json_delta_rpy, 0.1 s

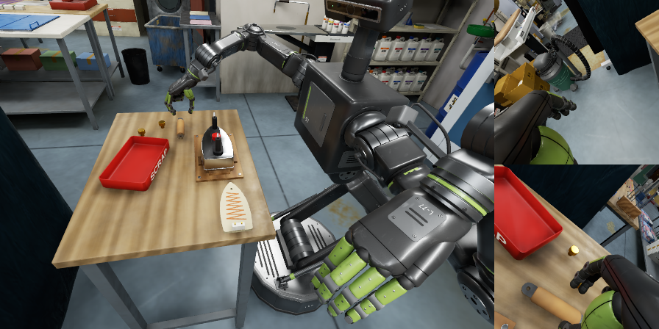R 508 -267 945, 0 0 -100, 100 -1 0, 46, tips 15 16 124, 23 77 126, 6 78 125, -10 41 66, -21 39 59. L 270 479 1099, 1 0 -100, -97 -26 -1, 96, tips 15 12 123, 21 -106 124, 4 -106 125, -13 -107 122, -28 -104 102. Base. Camera 462 596 1406, -20 -73 -65, -98 20 6

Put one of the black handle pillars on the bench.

{"right": {"position": {"x": -13.2, "y": 13.7, "z": 10.6}}}
